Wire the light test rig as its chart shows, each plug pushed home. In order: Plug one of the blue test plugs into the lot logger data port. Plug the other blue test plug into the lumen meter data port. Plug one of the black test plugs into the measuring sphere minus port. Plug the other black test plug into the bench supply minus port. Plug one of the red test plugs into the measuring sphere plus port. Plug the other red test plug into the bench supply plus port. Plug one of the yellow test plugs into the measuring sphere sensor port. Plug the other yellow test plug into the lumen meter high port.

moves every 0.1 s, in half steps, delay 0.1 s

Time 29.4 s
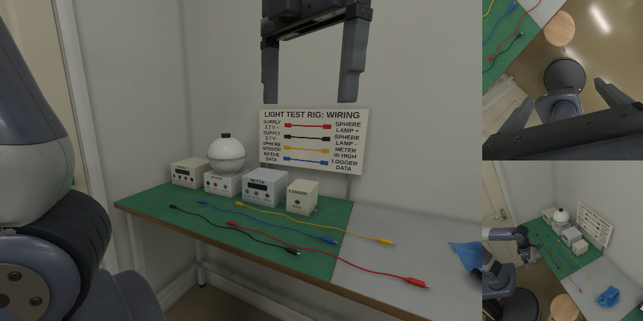C514 R518499326499600499554500416110e438443300

hold
B501504504
B505513516
B510526531
R499500506 B514537545
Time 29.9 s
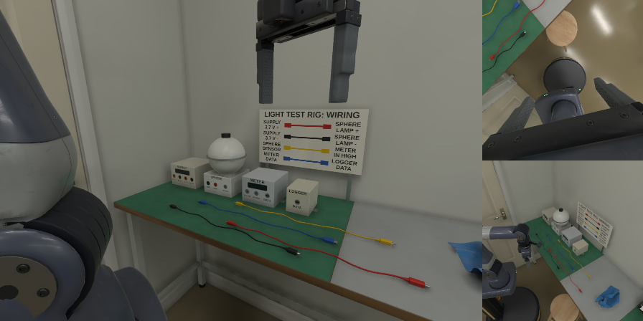C514 R516499332499600500557500418110e437443302

B517546556
B519553565
B520557568
B520556567
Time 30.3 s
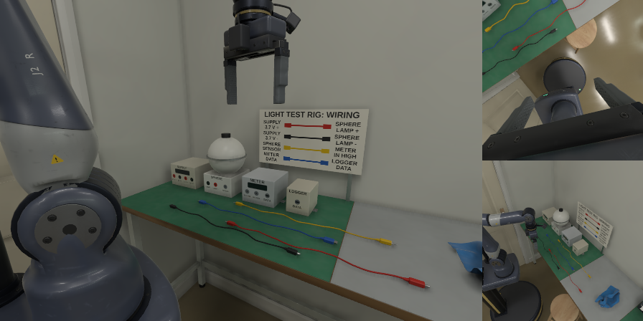C514 R504499363500600499569500428110e430443323

B519554565
B516546556
B513537545
B510526532
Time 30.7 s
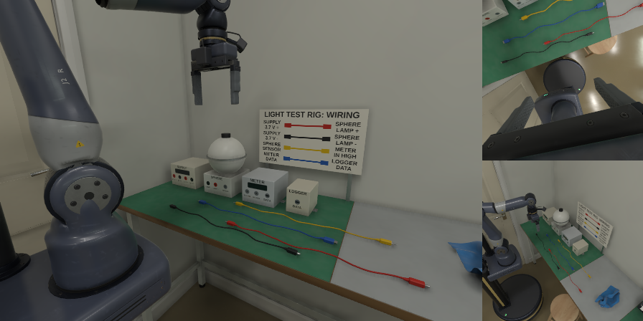C514 R481499403500600499583499444110e418443345

B505513517
hold
hold
hold
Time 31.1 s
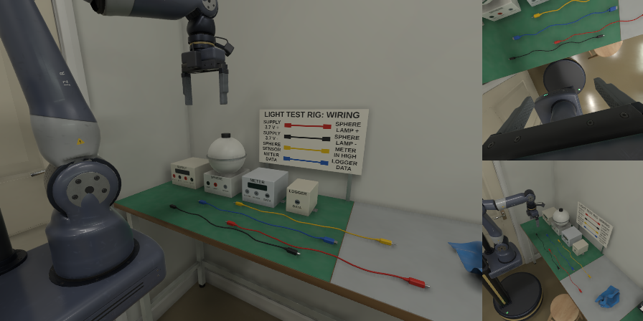C514 R475499410500600499585499447110e414443352

hold
hold
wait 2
R500510500e500510500
R500524500e500526500
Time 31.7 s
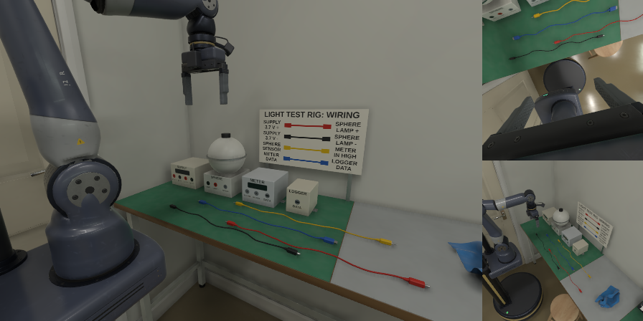C514 R475499409500600499585500447110e414443352

R501538498e500538500
R501548498e500542500
R500550500e500542500
R500546500e500540500
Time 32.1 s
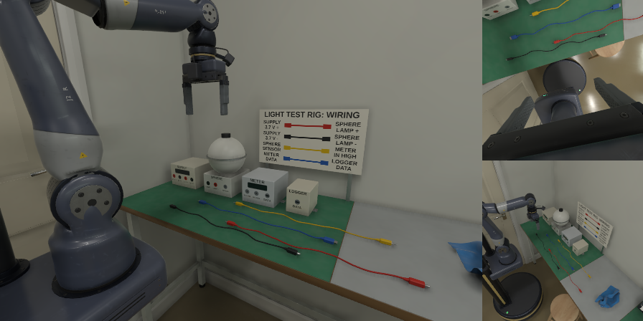C514 R475507409500600499585500447110e414451352

R501542498e500540500
R501538498e500540500
R500538500e500540500
R500538500e500540500
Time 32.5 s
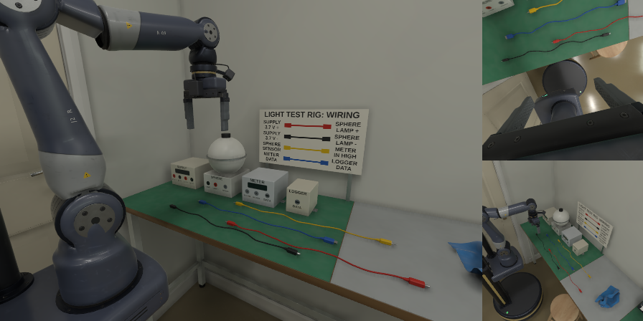C514 R475517409500600499585500447110e414460351

R500534500e500540500
R501520498e500534500
hold
R502500501
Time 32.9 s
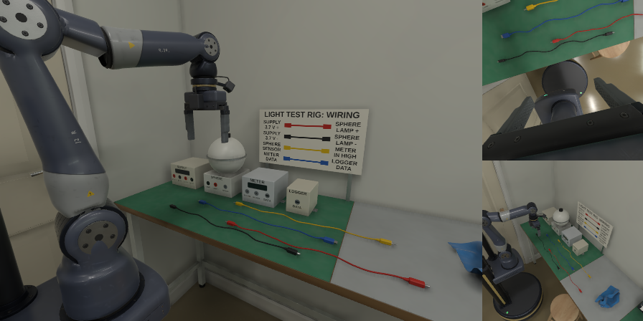C514 R475524409500600499585500447110e414468351

hold
hold
hold
R519510498503508499460
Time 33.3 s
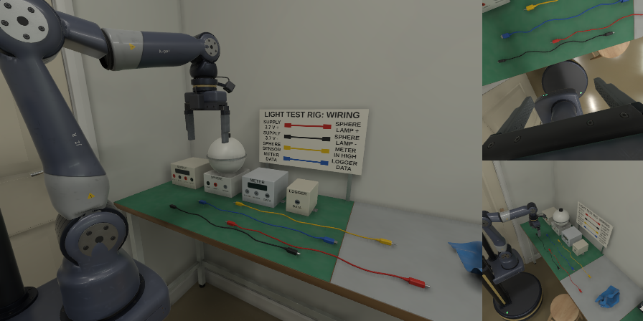C514 R475524409500600499585500447110e414468352

R539522496505518498460
R557532496507526494460
R571538496508532493460
R576542494508534493460
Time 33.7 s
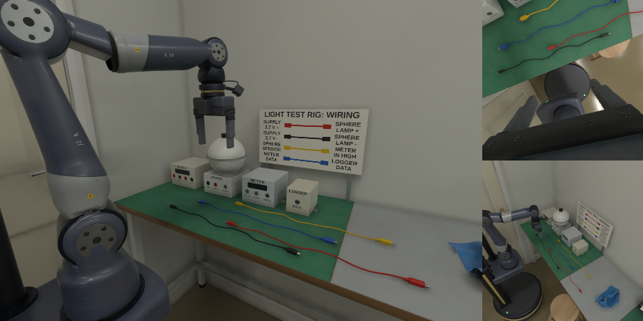C514 R482528409502600502578500438091e416468354

R576542494507534490460
R580544495507536490460
R580542495507536490466
R580542494506536487500
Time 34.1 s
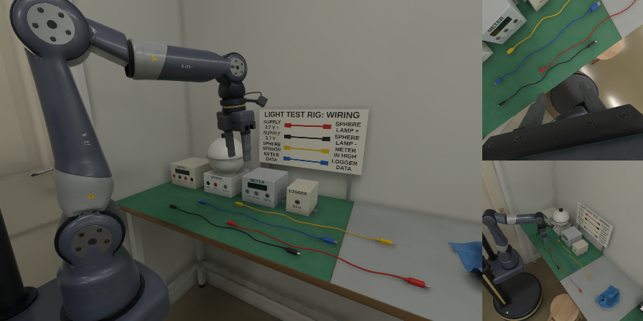C514 R499538408509599507559500419055e423468359

R579542493506536487500
R578542495506536487500
R577542496504536486500
R578542495503536488500
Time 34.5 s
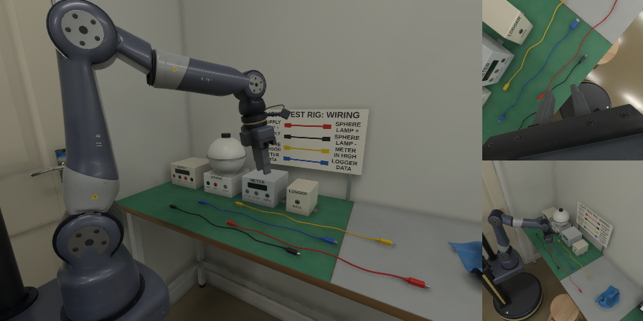C514 R516547407519598507535500406030e432469364

R578540495503536488500
R578542495501536487500
R575540495500534487500
R577542496500536487500
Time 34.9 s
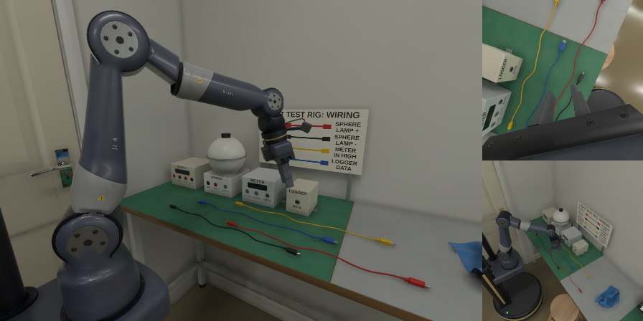C514 R533556405529596502509500400030e445472369

R577542496500536487500
R575542495500534487500
R573546495497536488500
R566554496497536488500
